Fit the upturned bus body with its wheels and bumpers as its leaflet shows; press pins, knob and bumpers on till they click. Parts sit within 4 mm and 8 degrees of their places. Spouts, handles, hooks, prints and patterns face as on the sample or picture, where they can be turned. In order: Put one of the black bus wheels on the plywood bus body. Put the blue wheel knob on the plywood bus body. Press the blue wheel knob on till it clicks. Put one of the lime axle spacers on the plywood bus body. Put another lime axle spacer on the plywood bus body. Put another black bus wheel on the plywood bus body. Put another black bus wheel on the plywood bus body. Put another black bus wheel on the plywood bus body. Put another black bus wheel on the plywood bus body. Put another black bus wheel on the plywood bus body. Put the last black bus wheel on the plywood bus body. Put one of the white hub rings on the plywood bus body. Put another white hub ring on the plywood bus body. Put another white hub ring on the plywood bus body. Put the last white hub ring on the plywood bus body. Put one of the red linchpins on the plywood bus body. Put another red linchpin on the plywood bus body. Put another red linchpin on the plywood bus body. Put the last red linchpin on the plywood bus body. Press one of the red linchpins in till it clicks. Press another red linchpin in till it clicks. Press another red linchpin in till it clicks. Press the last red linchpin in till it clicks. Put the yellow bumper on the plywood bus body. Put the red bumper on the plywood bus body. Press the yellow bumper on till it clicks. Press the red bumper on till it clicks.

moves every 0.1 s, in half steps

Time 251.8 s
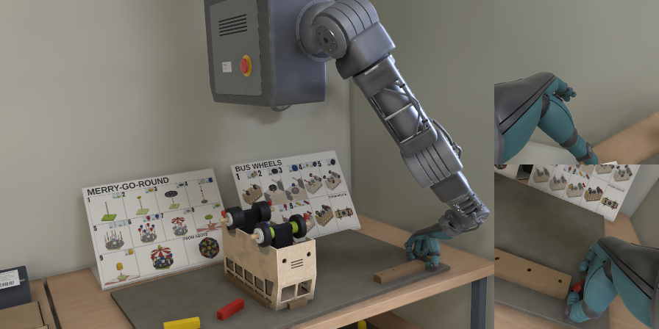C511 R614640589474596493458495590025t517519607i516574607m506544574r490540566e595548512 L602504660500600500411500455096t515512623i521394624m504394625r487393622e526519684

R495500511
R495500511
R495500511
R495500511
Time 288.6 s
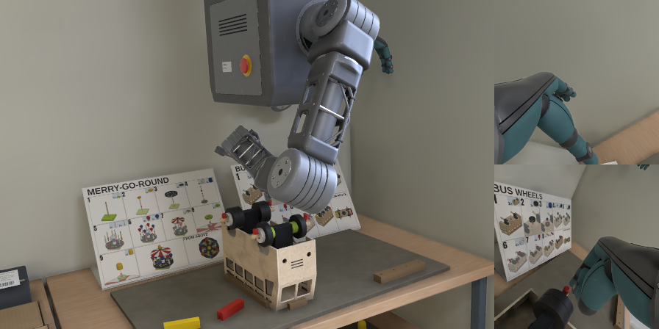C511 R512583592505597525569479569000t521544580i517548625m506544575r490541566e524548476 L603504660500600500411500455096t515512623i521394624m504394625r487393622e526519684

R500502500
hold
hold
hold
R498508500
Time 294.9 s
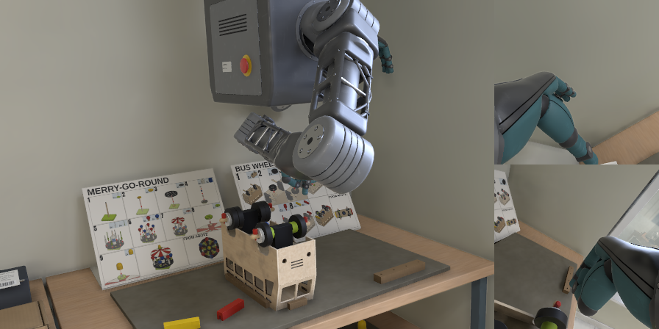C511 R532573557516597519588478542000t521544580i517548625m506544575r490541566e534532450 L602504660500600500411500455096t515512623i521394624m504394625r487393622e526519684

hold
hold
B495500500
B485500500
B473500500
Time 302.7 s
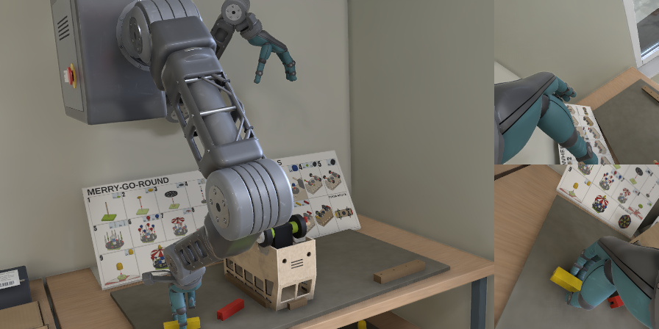C511 R455635515499600500475500597027t515526624i524568625m506568626r490541566e500541424 L521504618500600500411500455096t515512623i521394624m504394625r487393622e444519642

Rm500495500
Rt500504500i500496500m500495500
Rt500504500i500496500m500495500
Ri500496500m500495500
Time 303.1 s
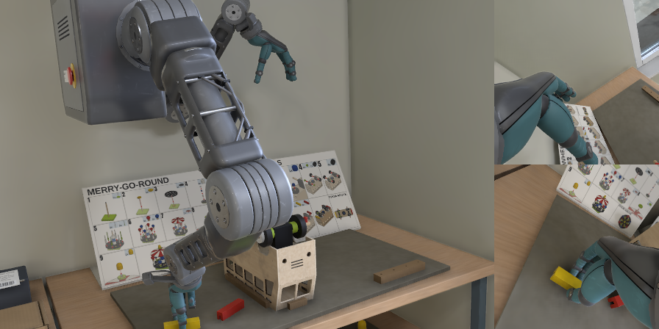C511 R455635515499600500475500597016t515531624i524563625m506562626r490541566e500541424 L521504618500600500411500455096t515512623i521394624m504394625r487393622e444519642

Rt500499500i500496500m500499500
Rt500499500i500496500
Rt500504499i499500500m500497499
Rt501510497i499499499m500495498r500500498
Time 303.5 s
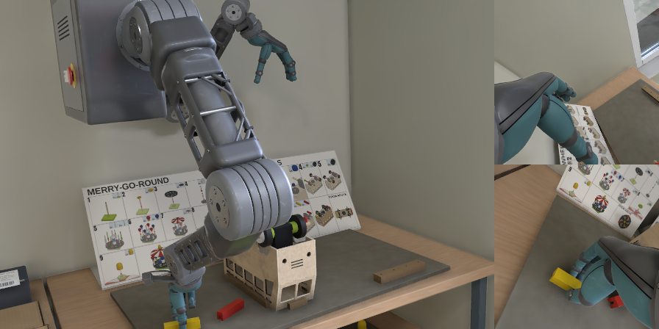C511 R455635515499600500475500597016t515530625i524561625m506561626r490541566e500541424 L521504618500600500411500455096t515512623i521394624m504394625r487393622e444519642

Rt501514496i499498498m500493497r500500497
Ri500496498
Rr500500497
Rr500500497
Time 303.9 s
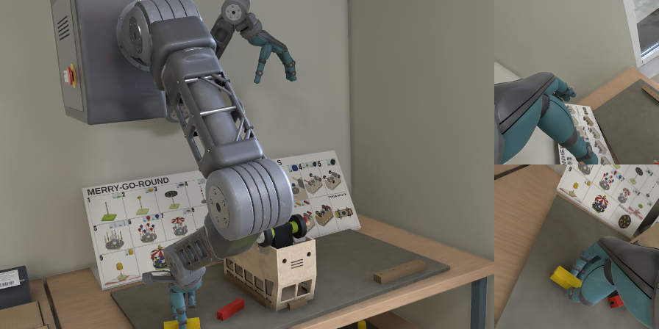C511 R455635515499600500475500597014t515532624i524562625m507561625r490541562e500541424 L521504618500600500411500455096t515512623i521394624m504394625r487393622e444519642

hold
Ri499496499r500500497
hold
R500486500
R502462500r500501498
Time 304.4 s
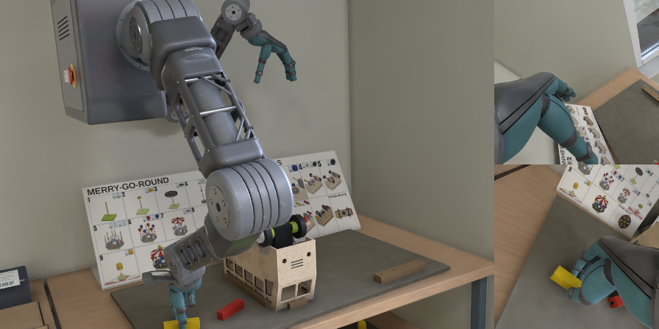C511 R455634515499600500476500597014t515532624i523562625m507561625r490541559e500540423 L521504618500600500411500455096t515512623i521394624m504394625r487393622e444519642

R508434502500498500500
R519414505502494500500e546464489
R529404507502490500500r500501498
R539402510502486500500
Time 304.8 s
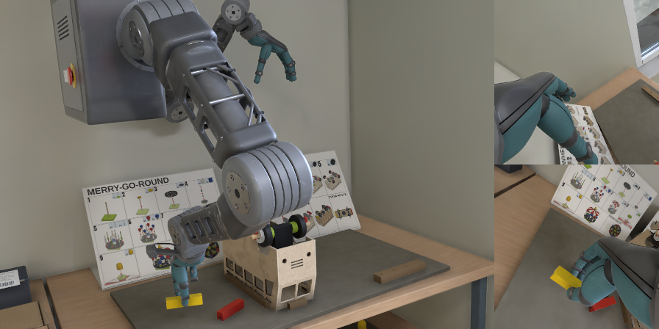C511 R459618516499600501472499596014t515532624i523562625m507561625r490542557e508534421 L521504618500600500411500455096t515512623i521394624m504394625r487393622e444519642

R542404513502486500500
R548406512502486500500
R554408514502484500500
R558412515502484499500
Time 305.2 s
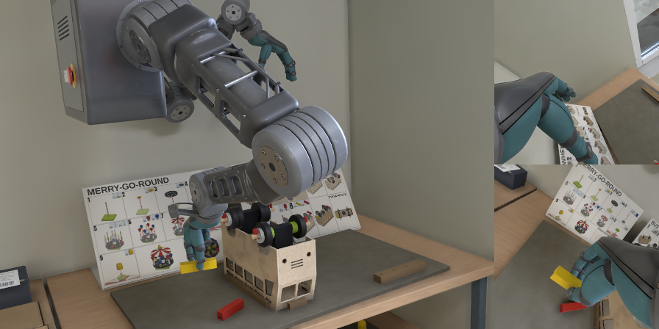C511 R468598519499600502462498592014t515532624i523562625m507561625r490542556e519523420 L521504618500600500411500455096t515512623i521394624m504394625r487393622e444519642

R562416518502484499500
R567422519502484500500
R577436522500486500500
R588456527500488500500
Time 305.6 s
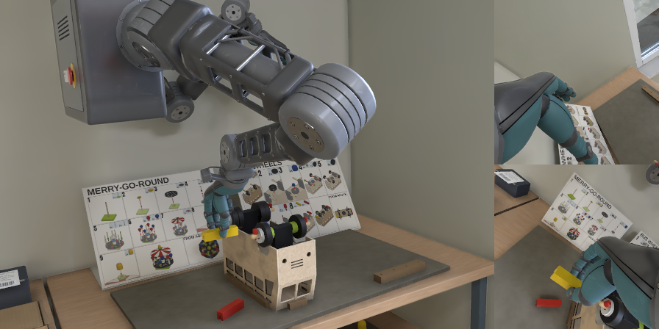C511 R482583523499600504452497588014t515532624i523562625m507561625r490542556e528510421 L521504618500600500411500455096t515512623i521394624m504394625r487393622e444519642

R596480529502490500500
R600498528502494500500
R600512528500496500500
R598522529e524490529
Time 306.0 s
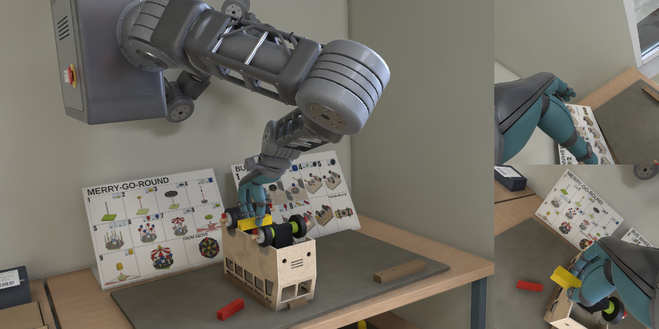C511 R503581528499600504447496585014t515532624i523562625m507561625r490542556e534504424 L521504618500600500411500455096t515512623i521394624m504394625r487393622e444519642

R596532529e521498530
R593544526e518508535
R573550521
R544546513
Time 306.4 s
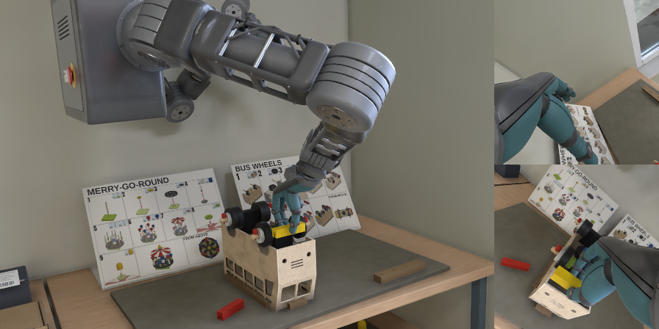C511 R521589534499600504447496585014t515532624i523562625m507561625r490542556e538505431 L521504618500600500411500455096t515512623i521394624m504394625r487393622e444519642

R517532504
R504516499
hold
hold
